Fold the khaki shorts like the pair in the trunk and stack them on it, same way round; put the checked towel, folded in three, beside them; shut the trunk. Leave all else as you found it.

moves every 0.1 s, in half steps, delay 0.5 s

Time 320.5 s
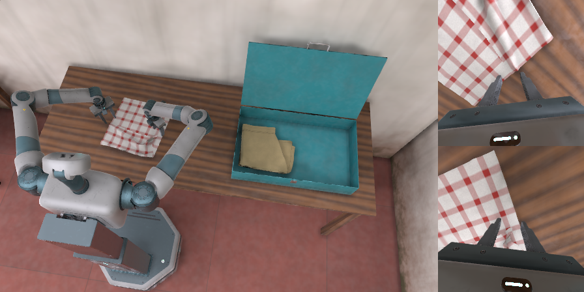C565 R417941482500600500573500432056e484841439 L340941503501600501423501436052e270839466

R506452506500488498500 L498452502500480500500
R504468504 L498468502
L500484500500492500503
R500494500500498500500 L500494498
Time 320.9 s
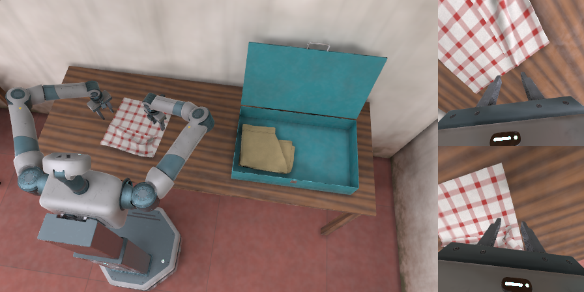C565 R418929485500600501578501437056e485834438 L340929504500600501431501427056e268833465

hold
hold
hold
hold
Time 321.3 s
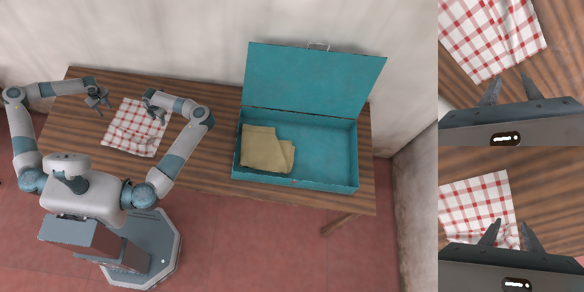C565 R419922486500600501581500442056e486831438 L340922504501600501439501421056e267830464

hold
hold
hold
L502498498
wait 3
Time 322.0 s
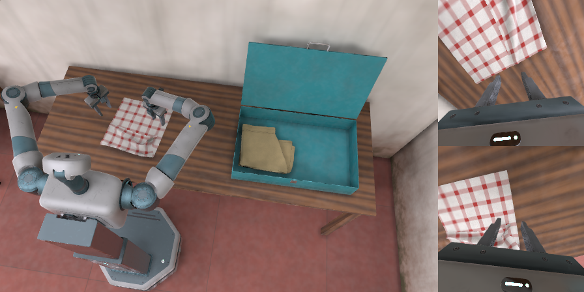C565 R419922486500600501581500442056e486831438 L340922504500600501439501420059e267830464

R500500502500494500500 L502500502
R500504506500486500500 L504502506500498500500
R502506510500478500500 L508504510500496500500e518502508
R504508512500472500500 L510506512500494500500
R504508516500470500500 L510508516500494500500
R504508516500468500500 L512508518500494500500
R504508518500466500500 L512508518500492500500
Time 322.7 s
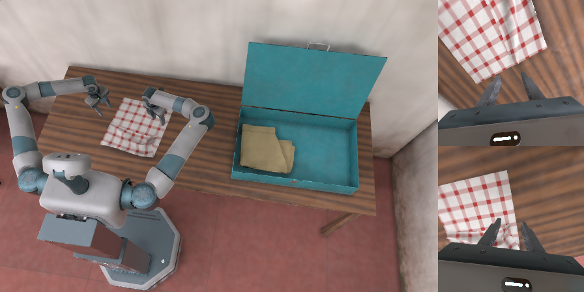C565 R419922486500600501582500443056e485831438 L340922505500600501440501420059e268830465

R505508520502462500500e488510508 L513508520502492500500
R505510520502460500500e488508508 L513510520502492500500
R505510522502458500500 L515510522502492500500
R507512522500458500500 L517512522500492500500
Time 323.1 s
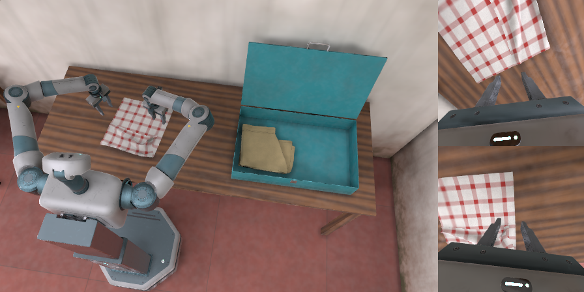C565 R419923489500600500590500457056e484833439 L341923507500600500442500419059e271831466

R507514522500456498500 L517512524500490500497
R507514524500454498500 L517512526500490500500
R507512524500454500500 L517512524500490500500
R507512526500452500500 L515514524502490500500
